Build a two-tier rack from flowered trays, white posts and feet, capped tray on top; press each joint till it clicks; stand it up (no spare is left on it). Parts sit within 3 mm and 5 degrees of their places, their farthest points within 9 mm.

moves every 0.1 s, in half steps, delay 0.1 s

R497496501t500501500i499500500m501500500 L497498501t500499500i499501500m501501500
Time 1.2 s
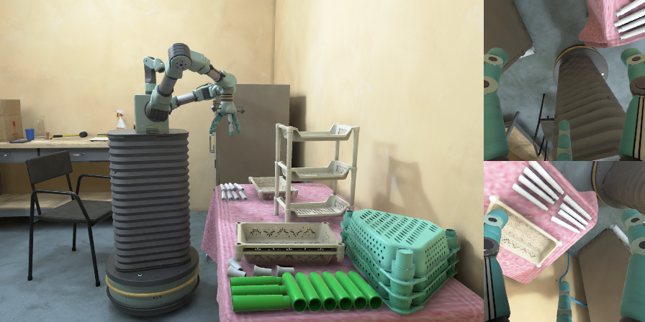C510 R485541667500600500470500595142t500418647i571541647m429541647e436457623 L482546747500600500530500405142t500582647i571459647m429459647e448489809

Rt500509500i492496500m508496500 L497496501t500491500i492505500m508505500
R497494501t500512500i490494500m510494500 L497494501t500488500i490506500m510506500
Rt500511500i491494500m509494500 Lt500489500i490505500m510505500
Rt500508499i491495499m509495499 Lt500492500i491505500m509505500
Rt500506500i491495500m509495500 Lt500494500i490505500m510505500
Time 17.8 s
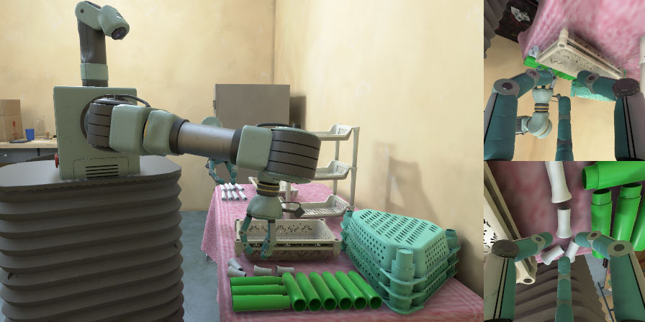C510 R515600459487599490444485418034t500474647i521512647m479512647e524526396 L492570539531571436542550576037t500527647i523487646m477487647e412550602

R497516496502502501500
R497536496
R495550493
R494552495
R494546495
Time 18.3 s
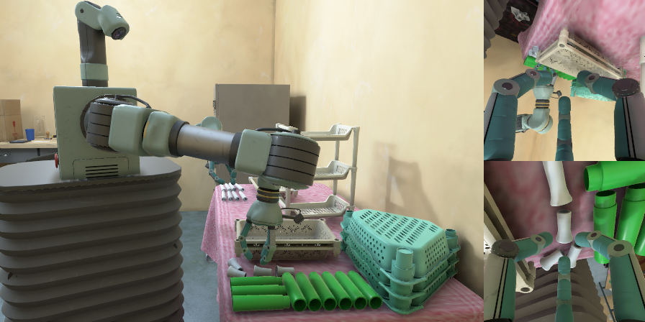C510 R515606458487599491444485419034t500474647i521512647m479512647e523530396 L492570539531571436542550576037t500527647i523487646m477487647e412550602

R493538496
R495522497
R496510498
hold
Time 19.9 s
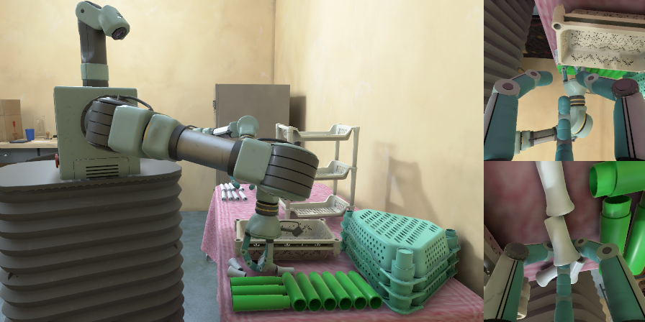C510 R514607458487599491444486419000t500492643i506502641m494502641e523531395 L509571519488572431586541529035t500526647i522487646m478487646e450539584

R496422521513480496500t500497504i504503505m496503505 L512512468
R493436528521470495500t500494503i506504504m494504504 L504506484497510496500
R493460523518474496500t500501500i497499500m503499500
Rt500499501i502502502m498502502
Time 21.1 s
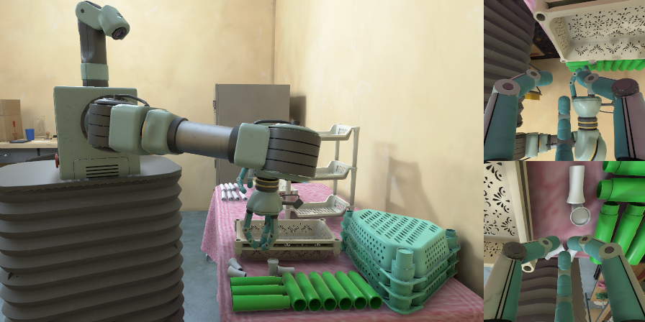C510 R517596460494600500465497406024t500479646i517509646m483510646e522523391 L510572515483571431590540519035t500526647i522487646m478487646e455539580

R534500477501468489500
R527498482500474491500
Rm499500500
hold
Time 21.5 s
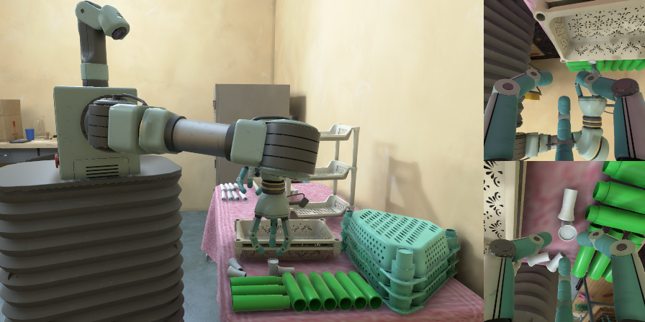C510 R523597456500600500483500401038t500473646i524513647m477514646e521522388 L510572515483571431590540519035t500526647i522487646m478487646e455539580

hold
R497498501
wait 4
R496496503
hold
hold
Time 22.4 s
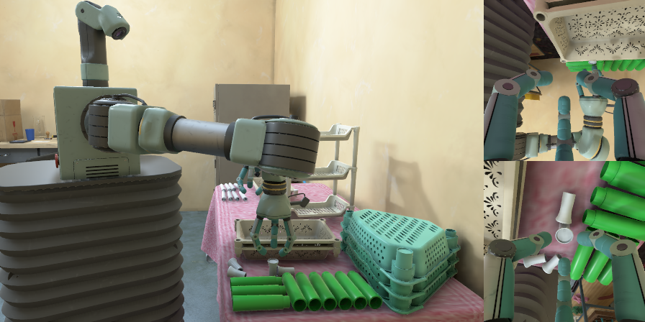C510 R524597456500600500484500401038t500473646i524513647m477513646e521522388 L510572515483571431590540519035t500526647i522487646m478487646e455539580

hold
R497514501
R496532498
R496546498
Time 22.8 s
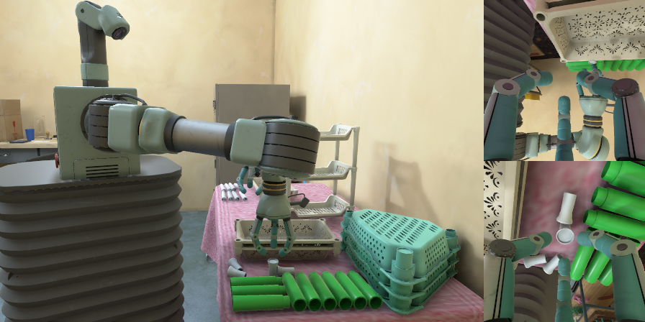C510 R523600456500600500484500401038t500473646i524513647m477513646e521523388 L510572515483571431590540519035t500526647i522487646m478487646e455539580

R496548498
R498542499
R498534499
R497520501
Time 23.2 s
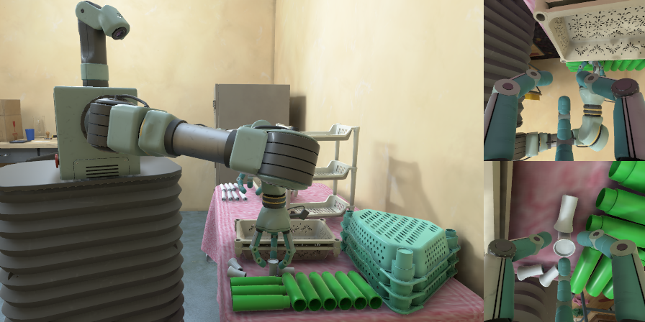C510 R523608456500600500484500401038t500473646i524513647m477513646e521527389 L510572515483571431590540519035t500526647i522487646m478487646e455539580

hold
hold
R497498501
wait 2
Rt500507500i493496500m507496500
Rt500511500i490494500m510494500
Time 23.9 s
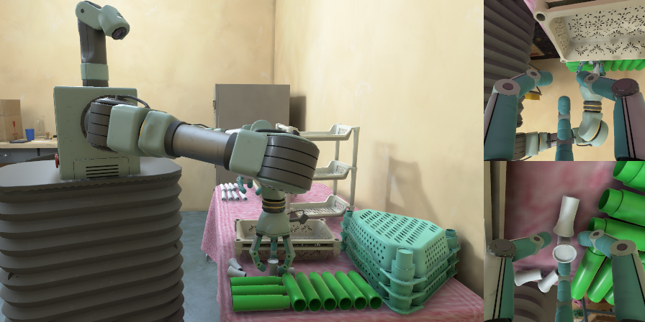C510 R523608456500600500484500401038t500473646i524513647m477513646e521528389 L510572515483571431590540519035t500526647i522487646m478487646e455539580

Rt500511500i489494500m510494500
Rt500511500i490494500m510494500
Rt500503499i495497498m505497498
Rt500505497i492496495m508496495
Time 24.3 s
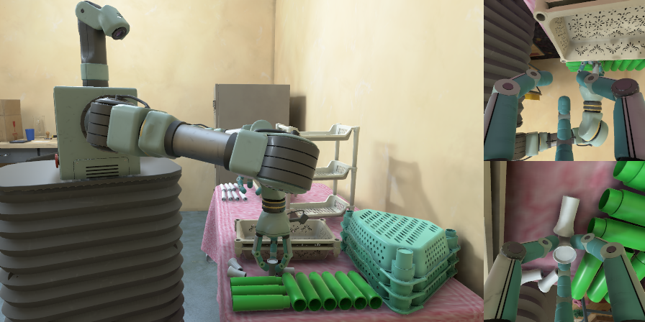C510 R523608456500600500484500401016t500484647i514508648m486508648e521528389 L510572515483571431590540519035t500526647i522487646m478487646e455539580

Rt500507495i489494492m511494492
Ri489494494m510494494
Ri490495495m510495495
hold
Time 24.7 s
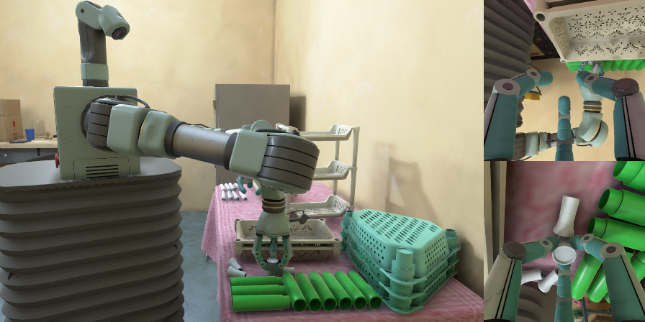C510 R523608456500600500484500401015t500485646i513507646m487507646e521528389 L510572515483571431590540519035t500526647i522487646m478487646e455539580

hold
R496478500t500511495i485492491m515492491 L479480514485484508500
R494460499t500513494i482490489m518490489 L462464530470470516500
R495442502t500514493i481489488 L448452546457458523500
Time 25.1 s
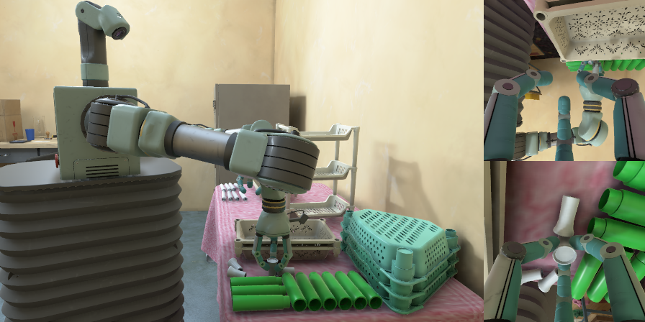C510 R523607456500600500484500401014t500485645i513507646m487507646e521527389 L509571515484567428588543521035t500526647i522487646m478487646e451542583

R498434508502500501500t500513493m518490489 L444448550451458527500
R511424523517500502500 L451450554449462530500
R525416539532500503500 L463454553447466534500
R536406554547500505500 L480462553446470536500
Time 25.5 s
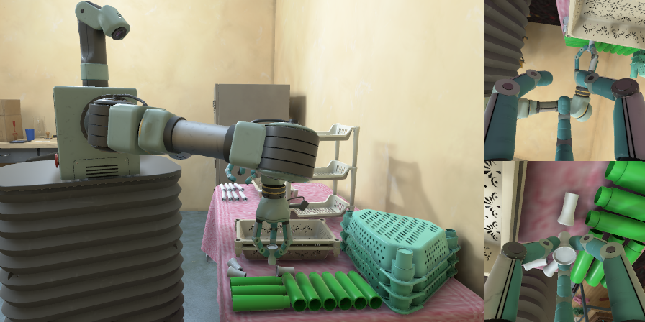C510 R524596458500600505483505401014t500486645i513507646m487507646e520522386 L501562524495543410573563526035t500526647i522487646m478487646e435552591

R540402563553500506500 L499470551445474538500
R542400568555500505500 L521472548443478539500
R539402573555500505500 L539472542442484540500
R530410584555500505500 L557468533440488539500
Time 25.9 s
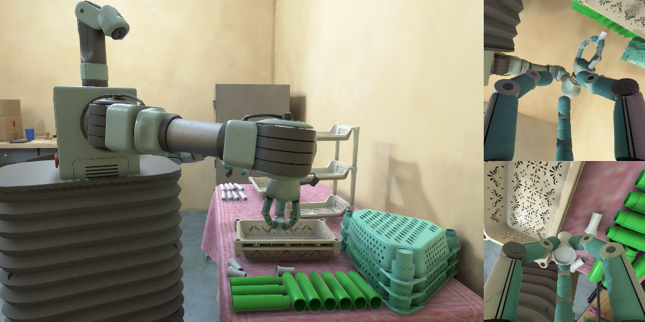C510 R531580470496594534483533407014t500486645i513507646m487507646e518521381 L502556532504512401554584512035t500526647i522487646m478487646e430559590

R517422596557500506500 L567468522443492539500
R501434606557500506500 L562470506450496533500
R491442612557500506500e511538532 L547472490461498525500
R479442610555500505500 L527480487477500515500
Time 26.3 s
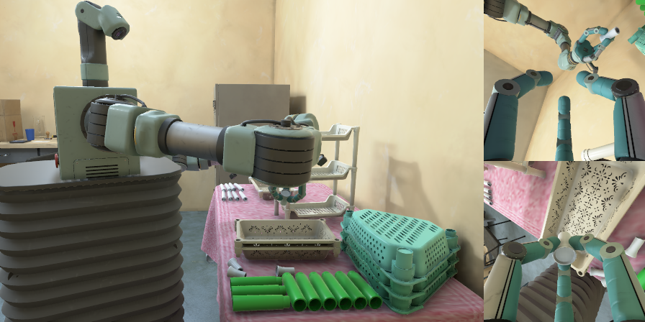C510 R534566487493577563481561423014t500486645i513507646m487507646e519526383 L513550535509481402534593485035t500526647i522487646m478487646e439562582

R465440606555502505500
R447434597555500505500 L499494497496500503500
R436430589557500506500 L496496498
R428428582557500506500
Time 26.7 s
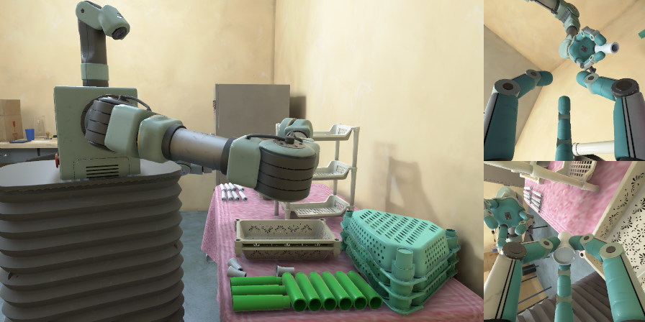C510 R528556506491553584479582446014t500486645i513507646m487507646e519534388 L516548534510474404529593478035t500526647i522487646m478487646e440563580

R429430576555500507500
R446448554538500504500
hold
hold
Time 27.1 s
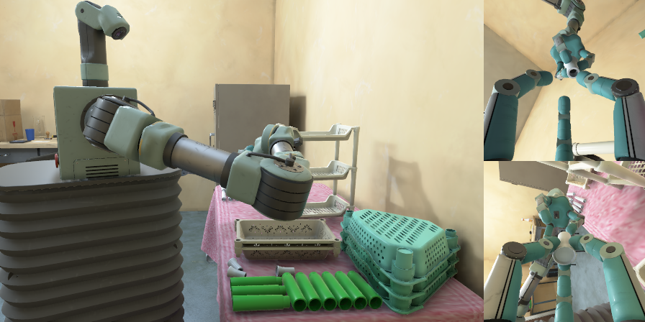C510 R518544518490527596476593472014t500486645i513507646m487507646e519541393 L516548534510474404529593478035t500526647i522487646m478487646e440563580

R496496500502500501500
hold
hold
hold
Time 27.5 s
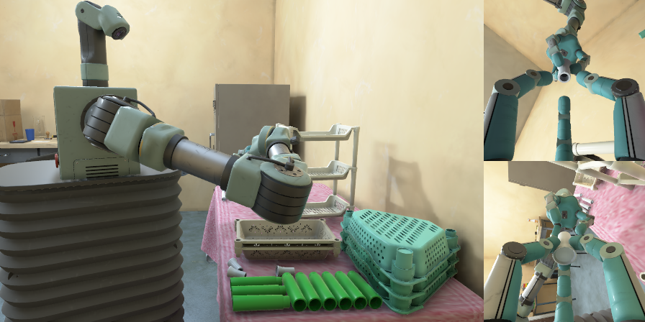C510 R518544518490526596476593472014t500486645i513507646m487507646e519542393 L516548534510474404529593478035t500526647i522487646m478487646e440563580

hold
hold
hold
L496496500
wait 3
L499494484499502497500
L502492470499504497500
L503488454
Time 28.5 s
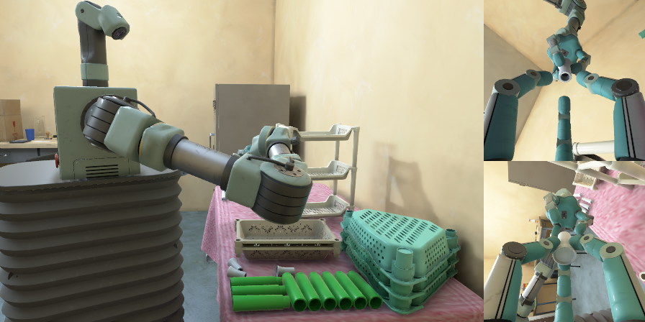C510 R518544518490526596476593472014t500486645i513507646m487507646e519542393 L516548532509474404530593477035t500526647i522487646m478487646e441563579

L501486453
L499488466
L498492481
hold
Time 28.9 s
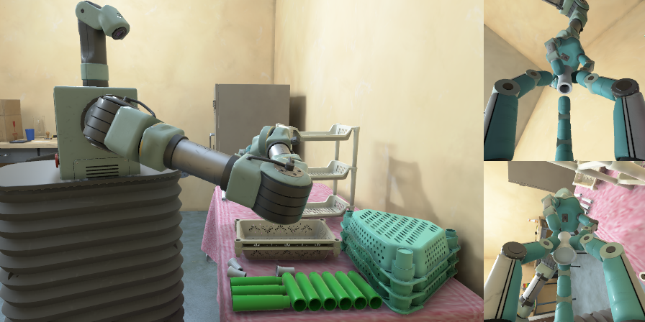C510 R518544518490526596476593472014t500486645i513507646m487507646e519542393 L517546526508474404530593477035t500526647i522487646m478487646e441565577

hold
hold
Lt500492500i493504500m507504500
L496496498t500488500i490506500m510506500
Lt500488500i490506500m510506500
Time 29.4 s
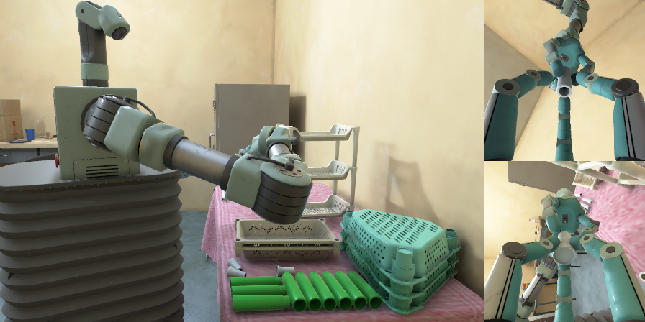C510 R518544518490526596476593472014t500486645i513507646m487507646e519542393 L517546526508474404529593477029t500522647i519489647m481489647e441565577

Lt500498499i498502499m502502499
Lt500495497i493504496m508505496
Lt500491495i488507493m513508492
Lt500489495i487507493m514508492
hold
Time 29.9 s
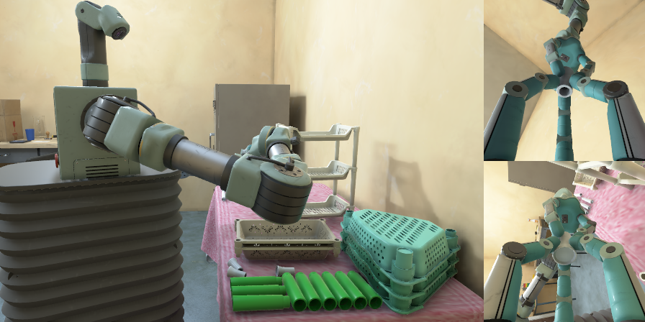C510 R518544518490526596476593472014t500485645i513508646m487507646e519542393 L517546526508474404529593477015t500516646i513493646m486492646e441565577

Li489506494
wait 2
Rt500507497i490495495m510495495 Lt500492496i491505495m511507494
Rt500499500i499500500m501500500 Lt500493497i492504496m509506495
Rt500498500i501501500m499501500 Lt500494497i493503496m508506495
Rt500497500i502501500m498501500 Li494503497
Rt500497500i503501500m497502500 Lt500495498m508505496
Rt500492500i508504500m493504500 Li495503497m507505496
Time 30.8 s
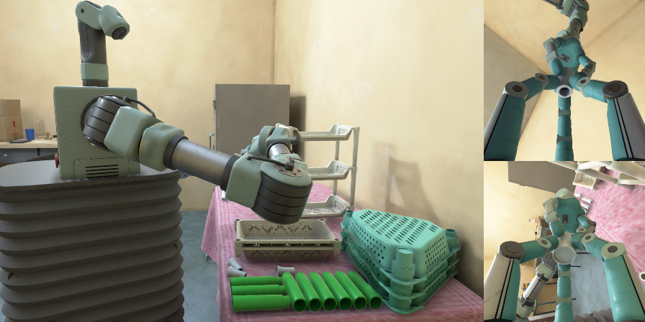C510 R518544518490526596476593472020t500482646i516509646m484509646e519542393 L517546526508474404530593477016t500516646i513492646m486492646e441565577

Rt500492501i508505500m492505500 Li495503498
Rt500493501
Li495502498m506504497
R497496496t500498500 L497498501
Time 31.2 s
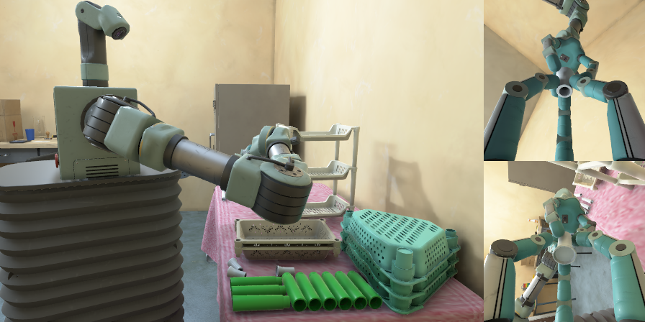C510 R518544518490526596476593472038t500474647i523514646m477513646e519542393 L517546526508474404530593477016t500516646i513492646m486492646e441565577

R500492478 L496502512t500495498
R500486455t500499500 L495506529
R500486433497500496500 L492512552
R496494422490498493500 L489518571502500501500
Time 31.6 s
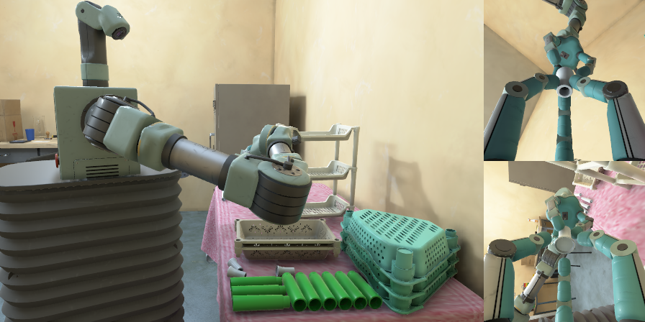C510 R518543512490526596476593472039t500473646i524514646m477514646e517540387 L516548530508474404530593477016t500516646i513492646m486492646e441564579

R484524420473494482500 L480528584516500504500
R469556422459490471500 L470536592532502507500
R460580424446486464500 L458548598554502513500
R456588422441484462500e497454479 L453554599568500516500
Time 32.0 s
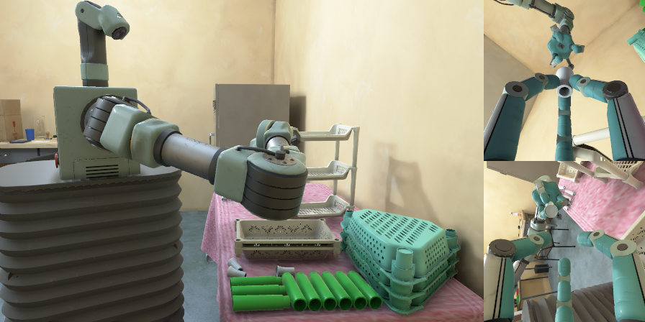C510 R515551498491546588491588453039t500473647i524514646m477514646e514533377 L513555545508489401526596492016t500516646i513492646m486492646e439556586

R456590422438480463500e504454491 L456554601576500518500t500494497i494504497m507506496
R456590422437478464500 L464552603581498518500t500493496i493504496m509506495
R458590423438476467500 L482544607581498518500i492505496m509507495
R458590423439474470500 L500538612582496519500
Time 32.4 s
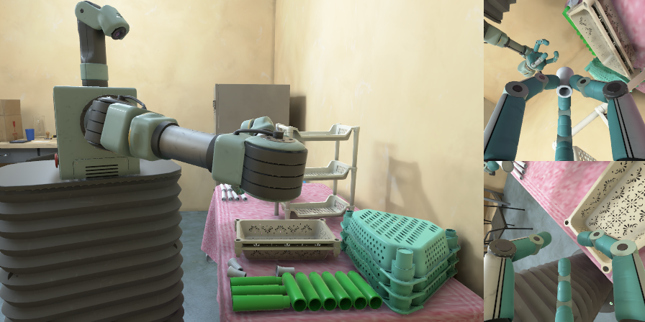C510 R507568484495576565515565425039t500473647i524514646m477514646e515526376 L507565563508535407516592536016t500516646i513493645m486492646e435541595

R457592425437470473500 L516536611581494518500i493504496
R457592425436470475500 L526540605581492516500t500494498i494503497m508506496
R458592428439468479500 L537556588582492514500t500493497i493504496m509506495
R462592437444472483500 L548570571582492514500
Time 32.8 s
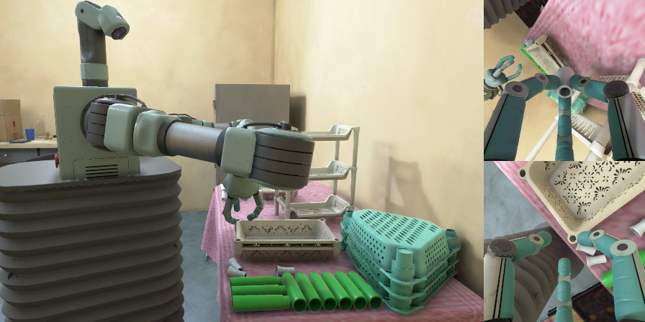C510 R500587469500596529539527412039t500473647i524514646m477514646e519525384 L512576584505578438504562578016t500516646i513493645m485492646e442527594

R473590460461480489500 L555584556583492512500
R486580484479490494500 L559592547583490512500i494504497
R493554496 L558596540582488510500
R497526501 L555592534577490507500
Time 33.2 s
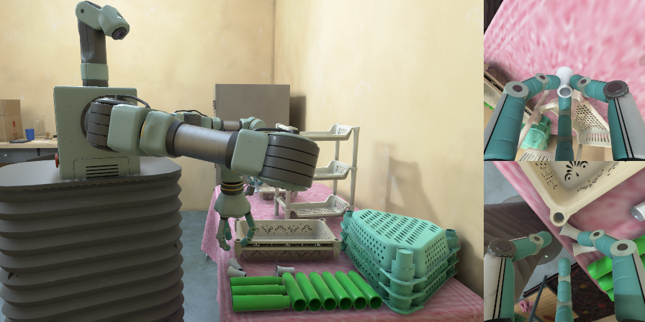C510 R497599466502599516546514412039t500473647i524514646m477514646e522529392 L522593594501598481496519598016t500516646i513493645m486492646e453526586

L539584524555492503500
R498498499500500500500 L523572512529496501500
L507550504
Lt500495498i497502499m506504497
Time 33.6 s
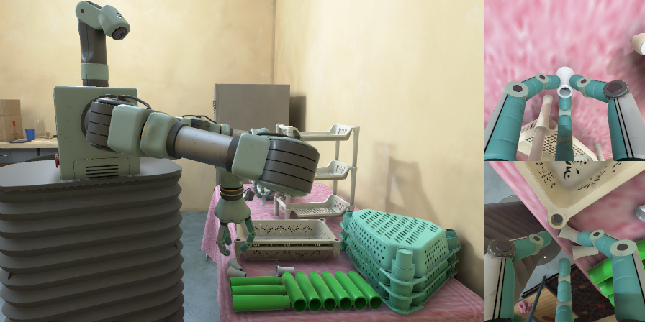C510 R497600466501599516546514412039t500473647i524514646m477514646e522530392 L526603597500600499493501600016t500516646i513493645m486492646e460532576

R497498501
hold
Li496502498
hold
L495498497
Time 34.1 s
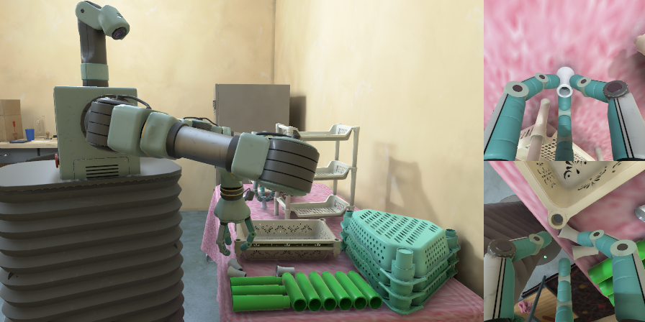C510 R497600466501599516546514412039t500473647i524514646m477514646e522530392 L527605597500600499493501600016t500516646i514493646m486492646e460532575

R497500501t500502500i498499500m502499500
R496516503500504500500t500503499i496498499m504498499 L493502496498500504500
R496534504500508500500t500502500i498499500m502499500 L491506496499500506500
R497548505t500503499i497498499m503498499e499526515 L492510494499500506500
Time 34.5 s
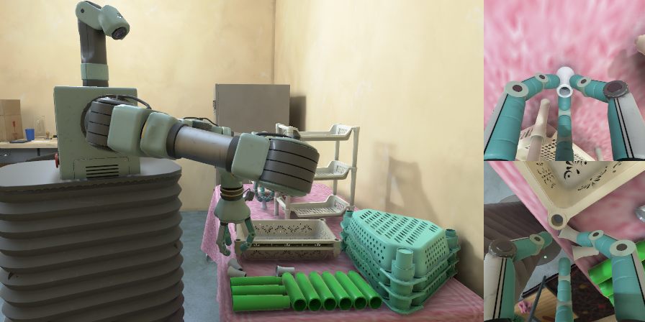C510 R497602466502599516544514411033t500475646i521512646m479512646e521532393 L526605597498600499493501600016t500516646i514493646m486492646e463533572

R499552506t500499501i501500501m499500501e498528517 L492508494
R499546506500502500500t500500501e498524517 L492504494
R497536505e497524510
R497522505e497518505
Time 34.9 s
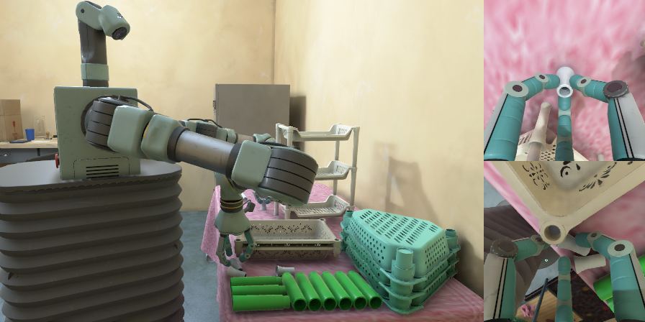C510 R497611467502599516542514410034t500475647i522512647m478512647e521536395 L527607597496600499493501600016t500516646i514493646m486492646e467533566

L490496497
hold
hold
hold
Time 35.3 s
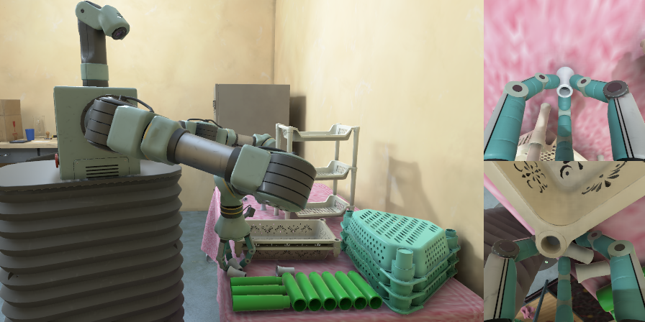C510 R497612468502599516542514410034t500475647i522512647m478512647e521538395 L526607597496600499493501600016t500516646i514493646m486492646e467533566

hold
R496504498t500505500i496498500m504498500
R496510498t500513500i489494500m511494500
R496510498t500513500i489494500
Rt500502499i496498499m503498500
R499504502t500502497i494497496m503499498
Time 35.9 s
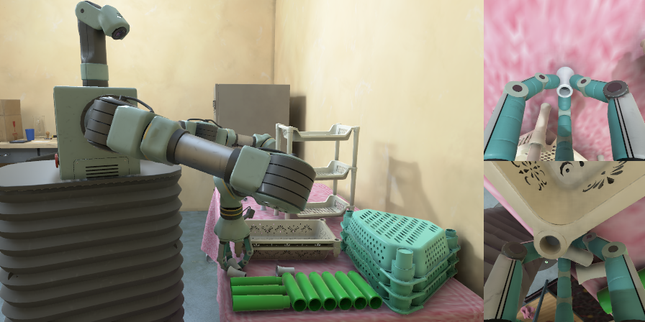C510 R497613467502599516542514410017t500485648i516509648m486508647e521538395 L526607597497600499493501600016t500516646i514493646m486492646e467533566

Rt500505495i490495493m507496495
Rt500508496i488494493m509495495
Rt500506497i490495495m509496496
hold
